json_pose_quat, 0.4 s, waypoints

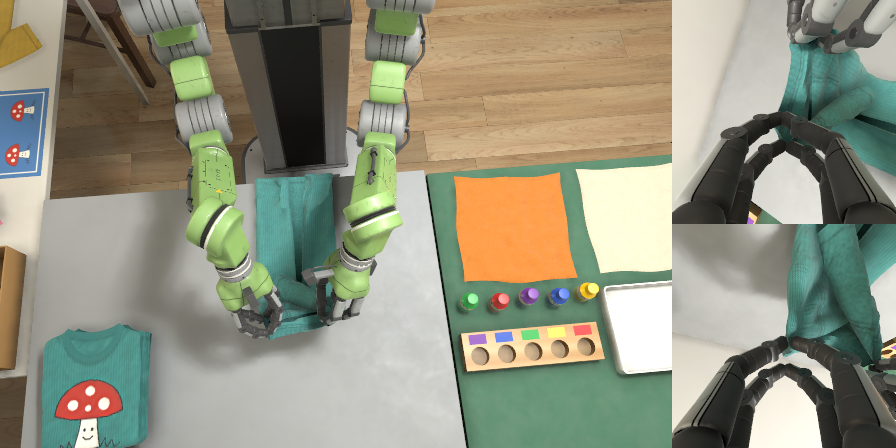R 573 -98 178, 49 16 -85, -39 92 -6, 0, tips 18 -1 147, 18 15 146, -18 6 147, -18 -4 147. L 562 32 176, 42 -31 -85, -90 -29 -34, 0, tips 19 2 146, 18 -7 148, -18 -3 147, -18 9 146. Base. Camera 725 21 1179, -32 3 -95, 10 99 0
{"right": {"position": [0.573, -0.098, 0.178], "rotation": [0.268, -0.202, 0.942, 0.026], "gripper": 0.000, "thumb": [0.018, -0.001, 0.147], "index": [0.018, 0.015, 0.146], "middle": [-0.018, 0.006, 0.147], "ring": [-0.018, -0.004, 0.147]}, "left": {"position": [0.562, 0.032, 0.176], "rotation": [0.010, -0.756, 0.596, -0.270], "gripper": 0.000, "thumb": [0.019, 0.002, 0.146], "index": [0.018, -0.007, 0.148], "middle": [-0.018, -0.003, 0.147], "ring": [-0.018, 0.009, 0.146]}, "base": [0.000, 0.000, 0.000]}

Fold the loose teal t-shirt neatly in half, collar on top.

{"right": {"thumb": [0.018, 0.015, 0.138], "index": [0.018, -0.007, 0.137], "middle": [-0.018, -0.018, 0.134], "ring": [-0.018, 0.020, 0.133]}, "left": {"thumb": [0.019, -0.029, 0.124], "index": [0.018, 0.039, 0.112], "middle": [-0.018, 0.040, 0.111], "ring": [-0.018, -0.032, 0.116]}}
